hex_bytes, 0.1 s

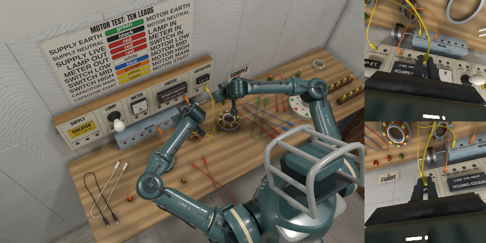R 150 994 813, -26 82 51, -88 1 -48, 11. L -18 1016 709, -28 82 50, -87 0 -49, 11. Base. Camera 1288, -1 83 56, 100 1 0

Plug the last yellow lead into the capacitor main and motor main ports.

7CE820875800800800FF587380D8F07F48007EEFFF800800800
